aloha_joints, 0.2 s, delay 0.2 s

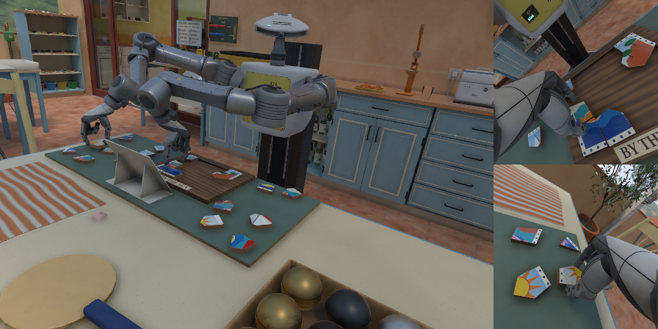R joints 91 80 -109 119 48 -64 107, 650 -400 36, 2 -1 -100, 84 -54 2, 25, tips 14 21 134, 16 77 135, 7 47 75, -11 43 67. L joints 87 22 -67 82 115 -100 -99, 574 -51 46, 16 -1 -99, 99 2 16, 34, tips 13 -16 134, 16 -86 135, 7 -47 79, -11 -43 70. Torso joints 529. Base. Camera 1250 690 444, -77 -52 -37, -58 81 8
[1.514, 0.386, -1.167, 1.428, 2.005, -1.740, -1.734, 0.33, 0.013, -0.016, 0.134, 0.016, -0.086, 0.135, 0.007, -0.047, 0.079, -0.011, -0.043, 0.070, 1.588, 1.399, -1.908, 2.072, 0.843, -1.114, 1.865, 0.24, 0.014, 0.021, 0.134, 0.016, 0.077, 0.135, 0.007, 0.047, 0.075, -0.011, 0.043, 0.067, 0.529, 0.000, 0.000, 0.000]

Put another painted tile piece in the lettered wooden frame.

[1.517, 0.442, -1.137, 1.477, 2.045, -1.750, -1.685, 0.32, 0.013, -0.016, 0.134, 0.016, -0.085, 0.135, 0.007, -0.047, 0.079, -0.011, -0.043, 0.070, 1.631, 1.461, -1.880, 2.109, 0.884, -1.034, 1.673, 0.10, 0.014, 0.030, 0.133, 0.017, 0.069, 0.133, 0.007, 0.047, 0.071, -0.011, 0.044, 0.062, 0.529, 0.000, 0.000, 0.000]
